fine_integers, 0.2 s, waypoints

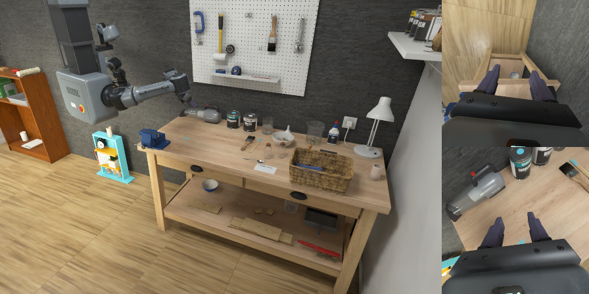R 562 -294 1135, 64 -16 -75, -24 -97 0, 50. L 405 228 1105, 20 0 -98, 97 17 19, 62. Base. Camera -758 -1527 1812, 70 52 -50, 60 -80 0
56184,-29381,113477,28401,-3510,10709,5047,40456,22814,110528,19207,22844,1909,6236,0,0,0

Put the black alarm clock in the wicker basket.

56132,-29271,113430,28411,-3520,10707,5047,40462,23013,110516,19190,22930,1799,6236,-1010,6491,206
